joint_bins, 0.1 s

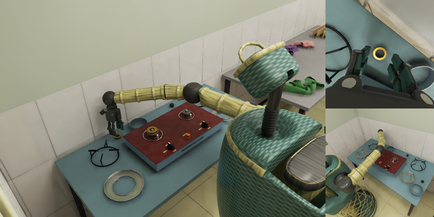R joints 91 -5 80 45 -82 -83 27, 925 192 62, -1 0 -100, 37 -93 0, 58. Torso joints 600. Base. Camera -328 694 1080, 68 -47 -56, -60 -80 -6

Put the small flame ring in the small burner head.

127 128 127 127 128 129 128 133 128 128 128 128
